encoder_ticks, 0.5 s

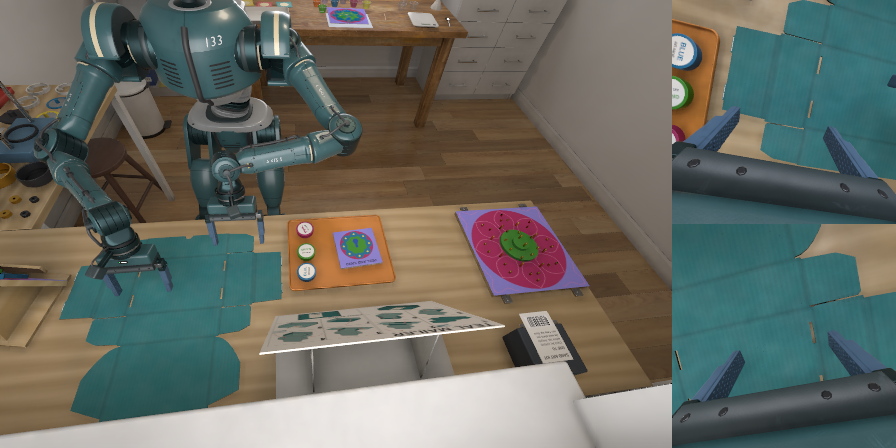R joints 59 22 -64 74 46 -79 42, 601 -123 46, 33 2 -94, 7 -100 1, 110. L joints 71 33 -85 107 53 -84 77, 485 102 84, 35 1 -94, 5 -100 1, 110. Torso joints 362. Base. Camera 943 295 774, -59 8 -80, 6 100 6
2722,2293,1315,2889,2571,1146,2521,110,2852,2427,1080,3264,2649,1098,2926,110,362,0,0,2048

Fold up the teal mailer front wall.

2702,2288,1310,2871,2557,1175,2518,110,2844,2425,1076,3259,2640,1105,2927,110,362,0,0,2048
